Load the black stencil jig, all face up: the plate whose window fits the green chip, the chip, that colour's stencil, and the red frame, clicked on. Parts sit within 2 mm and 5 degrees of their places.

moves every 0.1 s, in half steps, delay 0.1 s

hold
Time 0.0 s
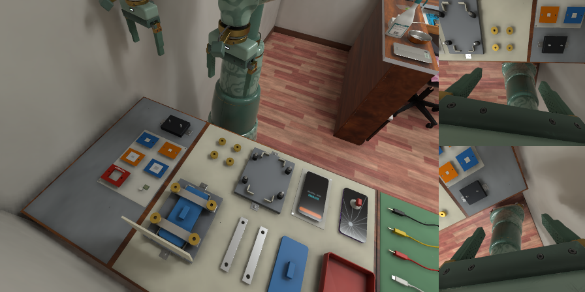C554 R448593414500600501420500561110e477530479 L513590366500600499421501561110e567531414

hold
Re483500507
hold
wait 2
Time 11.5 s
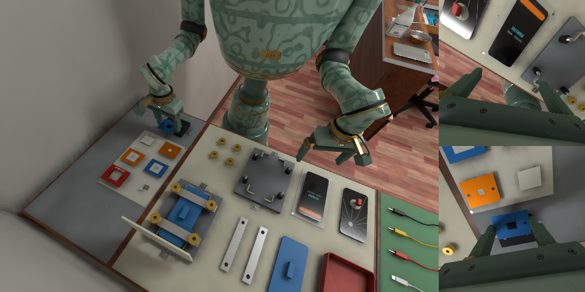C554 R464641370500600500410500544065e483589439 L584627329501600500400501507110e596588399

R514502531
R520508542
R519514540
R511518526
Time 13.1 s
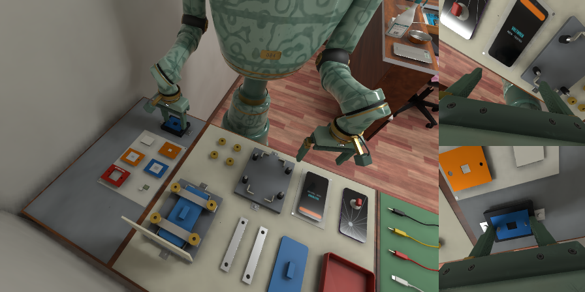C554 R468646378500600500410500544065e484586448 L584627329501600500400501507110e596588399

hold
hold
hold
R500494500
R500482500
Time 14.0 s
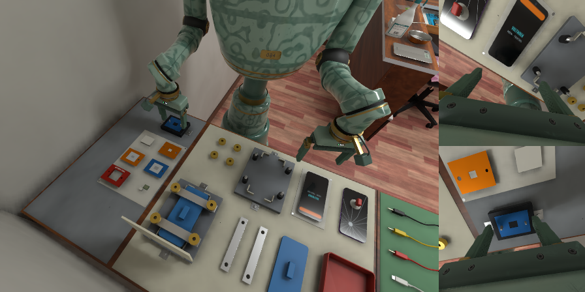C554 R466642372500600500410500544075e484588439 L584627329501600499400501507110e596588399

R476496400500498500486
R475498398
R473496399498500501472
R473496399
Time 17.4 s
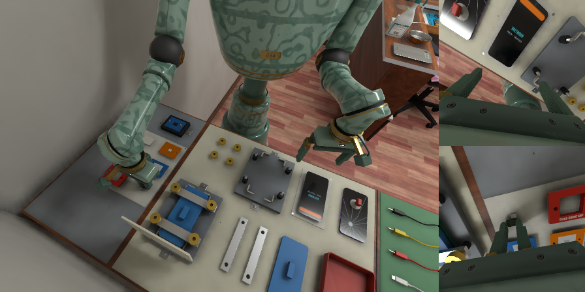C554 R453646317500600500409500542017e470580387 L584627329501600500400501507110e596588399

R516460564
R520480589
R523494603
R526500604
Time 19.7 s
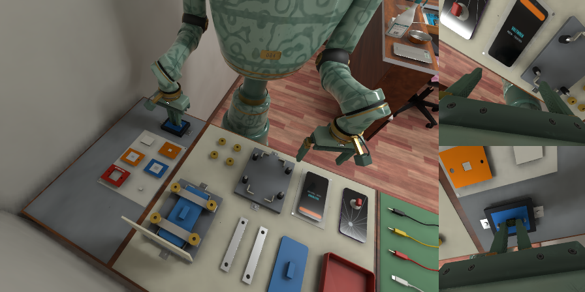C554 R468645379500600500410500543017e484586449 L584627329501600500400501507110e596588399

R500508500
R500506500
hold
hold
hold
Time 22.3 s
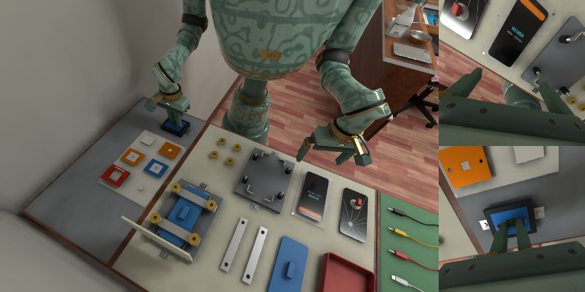C554 R468646379500600500410500543019e484586449 L584627329501600500400501507110e596588399

hold
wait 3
R501492502
R499480498
R497474486
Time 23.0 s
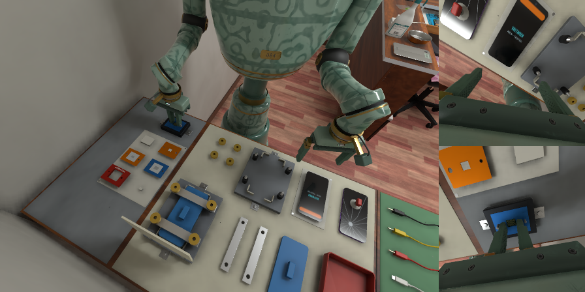C554 R468645379500600500410500543020e484586449 L584627329501600500400501507110e596588399

R494474467
R488482439
R481492413
R479498400
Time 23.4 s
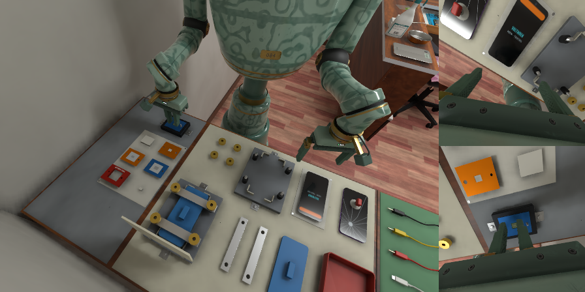C554 R466641370500600500410500543020e484589437 L584627329501600499400501507110e596588399

R477498397500500500521
R478496399
R478496399500500500533
R481498404e465488410
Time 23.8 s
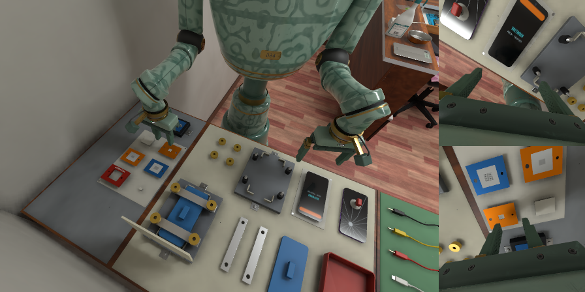C554 R461641349500600501410500543056e480590415 L584627329501600499400501507110e596588399

R482500415498498501521e468484422
R484502440e476486447
R492504464498500501500
R495504482
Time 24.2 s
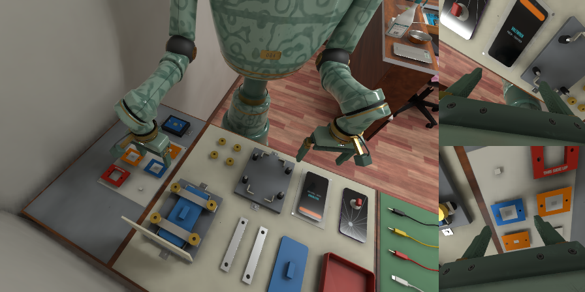C554 R458641333500600501410500543082e475587402 L584627329501600500400501507110e597588399

R499502494
R501500497
hold
hold
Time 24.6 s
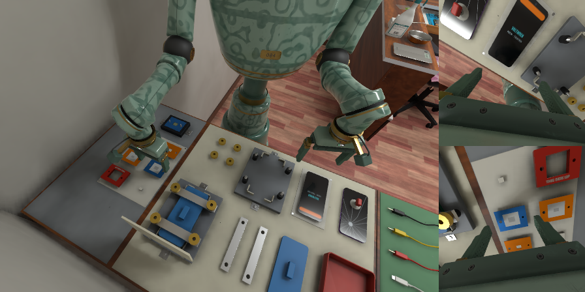C554 R458642331500600500410500543082e475587401 L584627329501600500400501507110e597588399

hold
R501510502500500500497
R501520502500500500495
R498528501
R498530501
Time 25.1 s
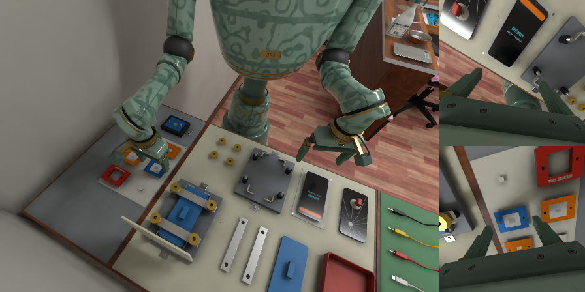C554 R458644331500600500410500543077e474587401 L584627329501600500400501507110e597588399

R498524501
R500514500
hold
hold
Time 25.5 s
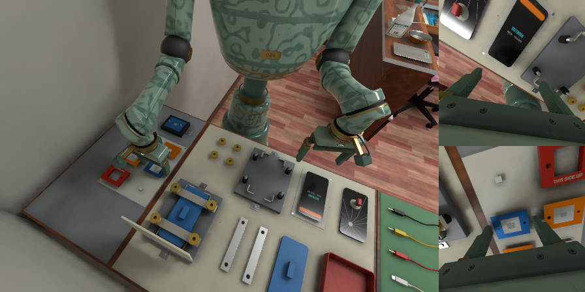C554 R458649331500600500410500543077e473587401 L584627329501600500400501507110e597588399

hold
R501500502499500498486
hold
hold
hold
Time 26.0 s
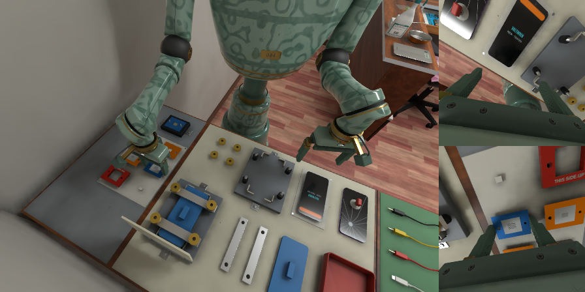C554 R458649331500600500410500543065e473587401 L584627329501600500400501507110e597588399

hold
R500500500500500500497
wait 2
R500488500
R502474504
R505462522
R507460548
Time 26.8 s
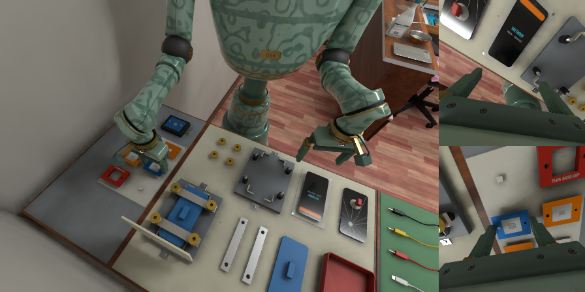C554 R458644333500600499410501543065e474587403 L584627329501600500400501507110e597588399

R511472576
R514488594
R516498602
R516500602
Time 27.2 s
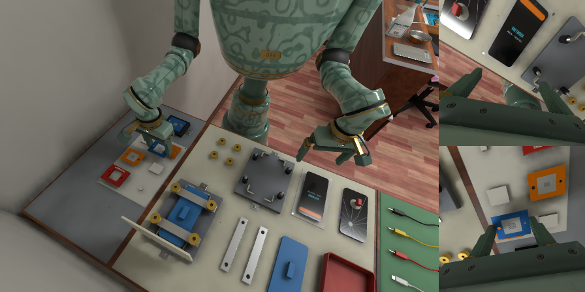C554 R461640350500600499410501543065e480590420 L584627329501600500400501507110e596588399

R515502596e513496593
R514502586e508492584
R511500562e505492561
R506500537
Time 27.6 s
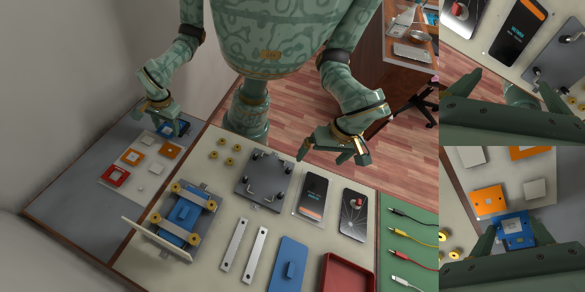C554 R463640367500600499410500543065e482589437 L584627329501600500400501507110e596588399

R503500519
R500502509
hold
R501500502501500502500
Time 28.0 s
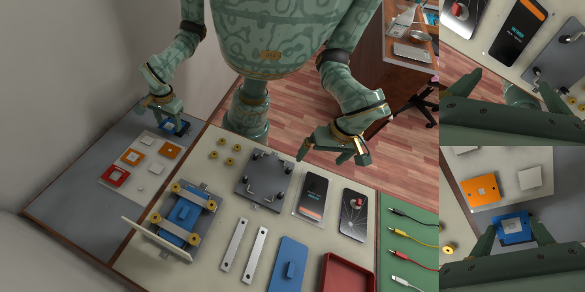C554 R464641370500600500410500543065e483588439 L584627329501600500400501507110e596588399

hold
hold
R505500513
R512500527
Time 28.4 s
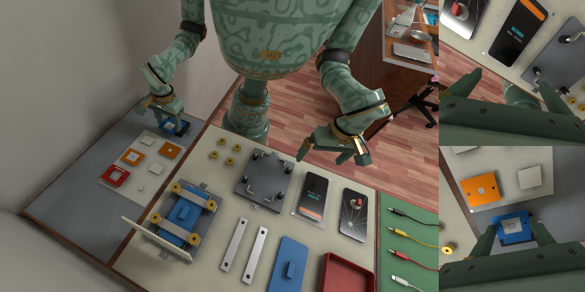C554 R464641371499600500410500543065e483588440 L584627329501600500400501507110e596588399

R518506538
R519512540500502500500
R512518527
R504518512
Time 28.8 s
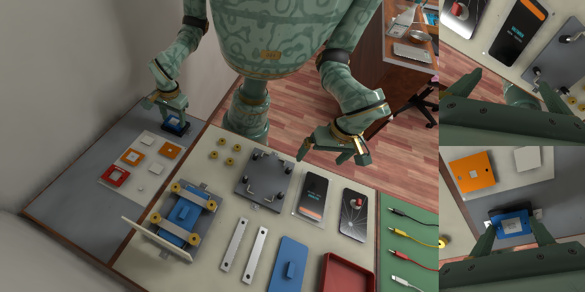C554 R468643378499600500410499544065e485586448 L584627329501600500400501507110e596588399

R500518500
R500516500
R500510500
hold
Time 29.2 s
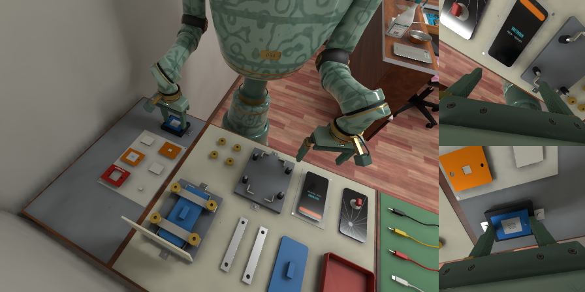C554 R468646378499600500410499544065e484586448 L584627329501600500400501507110e596588399

hold
hold
R500500500499500498510
hold
R501500502500500500500
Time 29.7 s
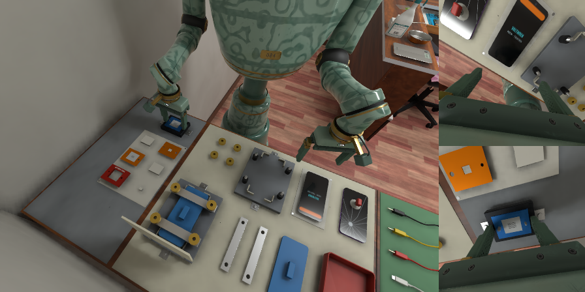C554 R468646378500600500410500544075e483586448 L584627329501600500400501507110e596588399

hold
R500492500
R498478496
R485472481
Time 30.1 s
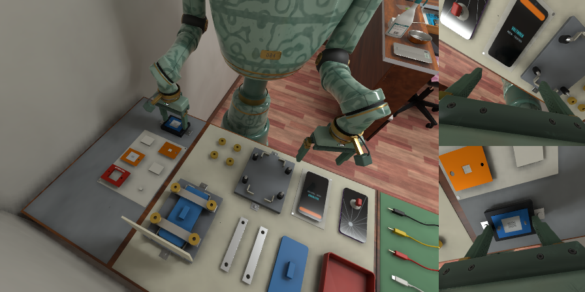C554 R467644378500600500410500544075e484586448 L584627329501600500400501507110e596588399

R467476454
R450484431500500500504
R441492418
R436496414500500500503
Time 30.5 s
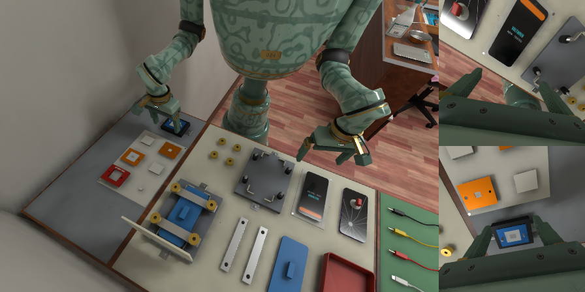C554 R459641365500600500410500544079e480589434 L584627329501600500400501507110e596588399

R434498415
R436498414501502502504
R436496414
R436496414
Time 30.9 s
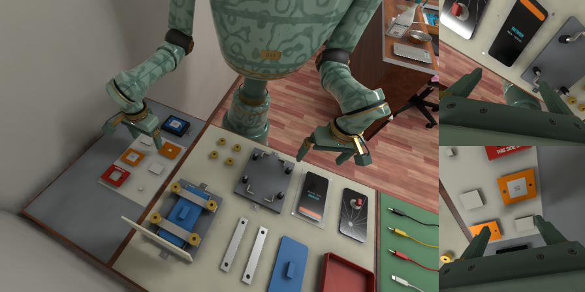C554 R445641347500600501410500544086e470589414 L584627329501600499400501507110e596588399

R437498416
R438498417
R443498422
R453498437
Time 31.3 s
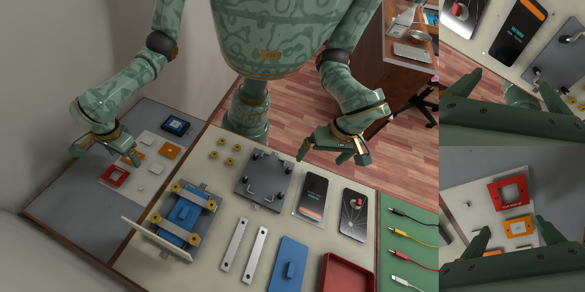C554 R432641330500600501410500545086e460582396 L584627329501600499400501507110e596588399

R469498458
R483498477
R493500490
R498500496498500501500
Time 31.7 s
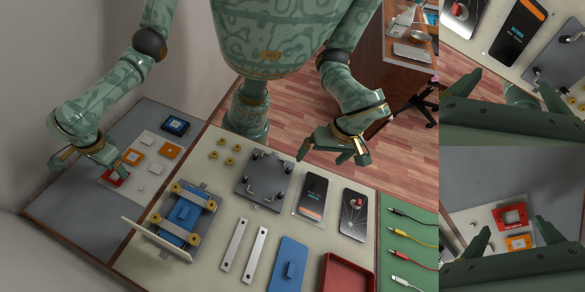C554 R428640324500600501410500545086e457577389 L584627329501600500400501507110e596588399

hold
hold
R500510500500498500497
R500520500500496500495
R500528500
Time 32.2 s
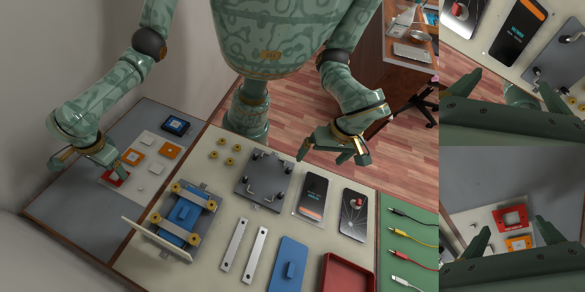C554 R428642324500600500410500544081e456577389 L584627329501600500400501507110e596588399

R499530498
R499524498
R500514500
R501506502
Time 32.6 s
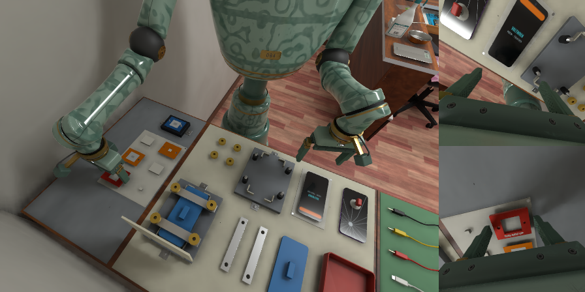C554 R428647323500600500410500543081e456576387 L584627329501600500400501507110e596588399

hold
hold
R500500500500500500478
hold
